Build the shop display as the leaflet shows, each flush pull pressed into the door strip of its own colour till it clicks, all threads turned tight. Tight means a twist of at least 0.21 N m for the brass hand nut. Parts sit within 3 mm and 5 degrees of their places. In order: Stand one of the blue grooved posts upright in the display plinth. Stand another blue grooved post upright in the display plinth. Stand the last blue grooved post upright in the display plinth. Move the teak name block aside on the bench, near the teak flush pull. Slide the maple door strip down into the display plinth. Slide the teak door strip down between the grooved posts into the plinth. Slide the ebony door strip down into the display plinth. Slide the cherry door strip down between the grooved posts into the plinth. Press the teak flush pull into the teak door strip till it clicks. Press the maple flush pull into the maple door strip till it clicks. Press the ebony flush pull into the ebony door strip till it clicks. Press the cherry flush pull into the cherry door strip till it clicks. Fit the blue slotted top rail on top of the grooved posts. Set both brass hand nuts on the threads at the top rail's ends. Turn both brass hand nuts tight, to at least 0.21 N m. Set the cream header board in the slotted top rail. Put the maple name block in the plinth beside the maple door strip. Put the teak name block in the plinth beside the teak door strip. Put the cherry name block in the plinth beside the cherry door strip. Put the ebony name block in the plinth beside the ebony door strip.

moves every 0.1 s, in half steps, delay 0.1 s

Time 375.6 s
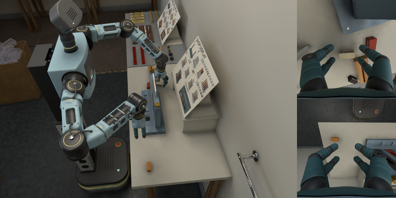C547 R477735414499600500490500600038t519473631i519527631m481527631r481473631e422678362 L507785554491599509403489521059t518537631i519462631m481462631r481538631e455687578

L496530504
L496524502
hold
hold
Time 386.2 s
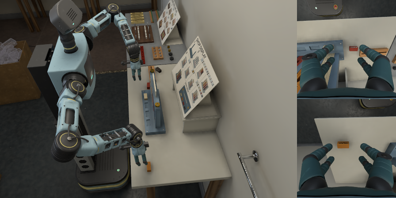C547 R479772395515599502492499600065t519459631i519541631m481541631r481459631e414677360 L468746551502600505496495600060t518538631i519462631m481461631r481538631e423669608

R497516492 L472434628492492506500
L475446607494492503500
L481460581496494502500
R500500500 L487478548
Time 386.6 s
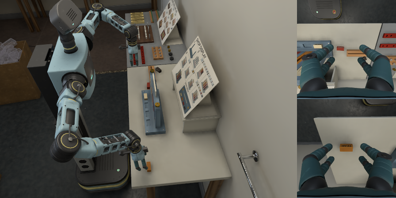C547 R478774394517599502492499600065t519459631i519541631m481541631r481459631e413678360 L464737569500600500492500600060t518538631i519462631m481461631r481538631e401675614

hold
hold
L499498501
hold
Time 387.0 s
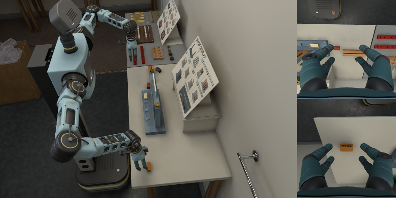C547 R479774394517599502492500600065t519459631i519541631m481541631r481459631e414678360 L463735573499600500491500600060t518538631i519462631m481461631r481538631e399676615

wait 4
R500500500
hold
hold
hold
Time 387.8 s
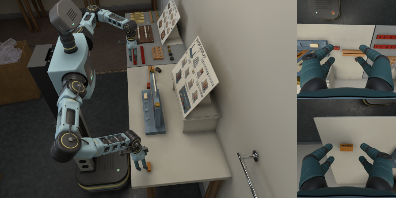C547 R479774394517599502492500600065t519459631i519541631m481541631r481459631e414678360 L463735573499600500491500600060t518538631i519462631m481461631r481538631e399676615

R501512501
R506526503499502499500
R509544503499504499500
R510556501
R510558501
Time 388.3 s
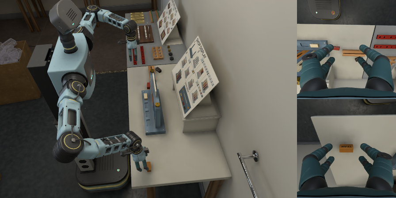C547 R480779394517598501493500600065t519459631i519541631m481541631r481459631e417682361 L463735573499600500491500600060t518538631i519462631m481461631r481538631e399676615

R508554500500502500500
R506544500
R503532500
hold
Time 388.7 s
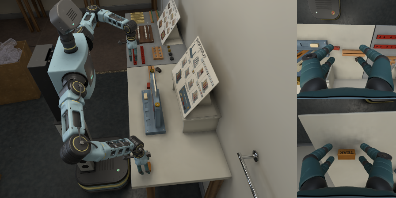C547 R482789394517599501494500600065t519459631i519541631m481541631r481459631e421687362 L463735573499600500491500600060t518538631i519462631m481461631r481538631e399676615

hold
hold
Rt500505500i500495500m500494500r500506500
Rt500510500m500490500r500510500
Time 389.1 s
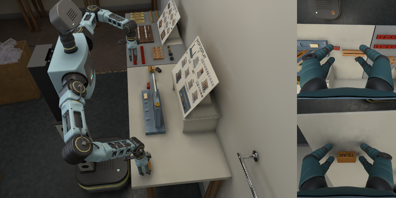C547 R482790394517599501494500600061t519461631i519539631m481539631r481461631e422688362 L463735573499600500491500600060t518538631i519462631m481461631r481538631e399676615

Rt500506500i500495500m500495500r500505500
Rt500505500i500495500m500495500r500505500
Rt500503500i500495500m500496500r500504500
R499500501i500495500
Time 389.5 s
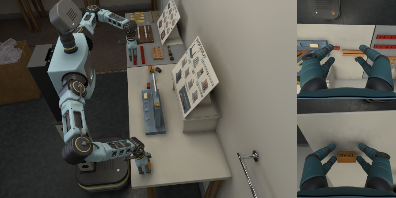C547 R482790394517598501494500600050t519468631i519534631m481533631r481467631e422687362 L463735573499600500491500600060t518538631i519462631m481461631r481538631e399676615

Rt500506499i500491499m500491499r500509499
Rt500501500i500498500m500498500r500502500
hold
Rt500498500
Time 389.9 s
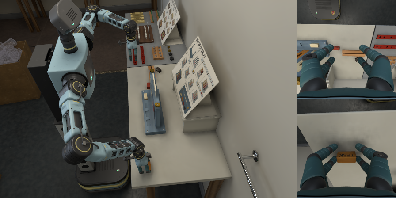C547 R482790395517598501494500600044t519470631i519530631m481532631r481468631e422688363 L463735573499600500491500600060t518538631i519462631m481461631r481538631e399676615

Rm500498499r500502499
Rr500503499
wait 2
R494476500m500497500r500503500
R490454499
R487434502r500504500
R486430509m500496500
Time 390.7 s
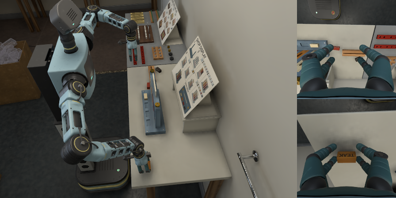C547 R481784394517598501494500600045t519470631i519530631m481532631r481468631e419684361 L463735573499600500491500600060t518538631i519462631m481461631r481538631e399676615

R487432534500498500500
R486438564500494503500
R488454605500492503500
R490468635503490503500m500495499r500504499
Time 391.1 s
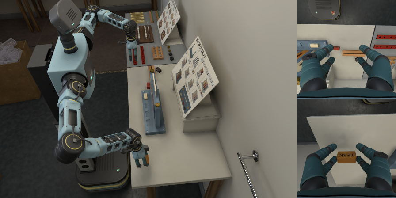C547 R479774401517599501492500600045t519470631i519530631m481532631r481469631e418682361 L463735573499600500491500600060t518538631i519462631m481461631r481538631e399676615

R492482653503490500500e571554524
R492492659504490498500r500505499e584564536
R494496660506490497500e594568552
R494500660507492496500
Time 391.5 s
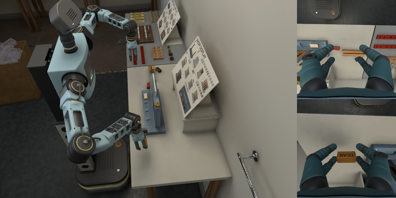C547 R478771431517599504486499599045t519470631i519530631m481531631r481468631e431692367 L463735573499600500491500600060t518538631i519462631m481461631r481538631e399676615

R494502660507494493500m500495499
R495504661507496490500
R495504661508498489500r500506499
R495504661508500489500
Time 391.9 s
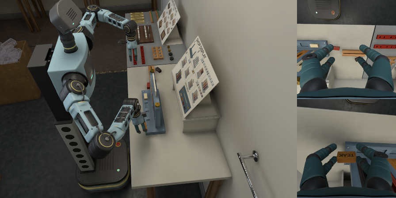C547 R477772455520598507483497599045t519470631i519530631m481531631r481468631e446706381 L463735573499600500491500600060t518538631i519462631m481461631r481538631e399676615

R496506660508502489500e565562626
R498510658508506486500m500494499e555556633
R500514653510510487500e541548636
R503518641508512489500
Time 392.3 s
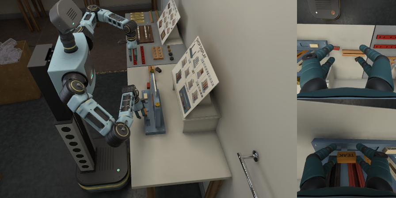C547 R477773483527596510485494599045t519470631i519530631m481531631r481469631e456716404 L463735573499600500491500600060t518538631i519462631m481461631r481538631e399676615

R507518614508512491500r500506499
R507518585507510493500
R504512548r500507499
hold
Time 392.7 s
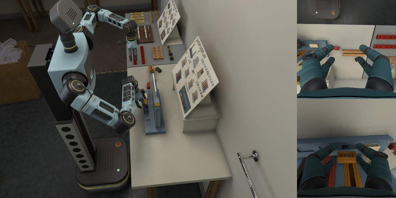C547 R478776503533594511492491599045t519470631i519530631m481531631r481469631e458721421 L463735574499600500491500600060t518538631i519462631m481461631r481538631e399676615

hold
R500500497m500493499
hold
hold
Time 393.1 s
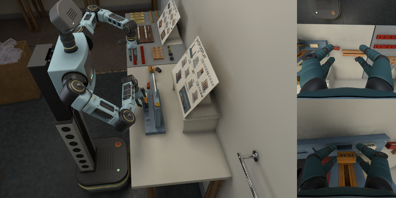C547 R478777504533594512492490599045t519470631i519530631m481531631r481469631e458721421 L463735573499600500491500600060t518538631i519462631m481461631r481538631e399676615

hold
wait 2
Rr500508500
hold
R498498496m500492499
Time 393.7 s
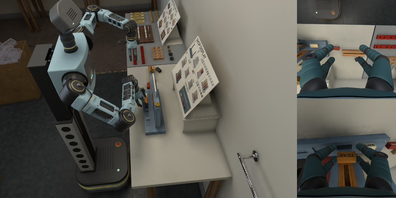C547 R478777504533594512492490599045t519470631i519530631m481531631r481469632e458721421 L463735574499600500491500600060t518538631i519462631m481461631r481538631e399676615

hold
hold
Rr500508498
hold
hold
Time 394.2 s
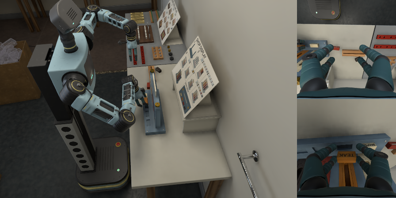C547 R478777504533594512492490599045t519470631i519530631m481531631r481469632e458721421 L463735574499600500491500600060t518538631i519462631m481461631r481538631e399676615

R498506496
R498512496
R500524494m500491499
R501528496
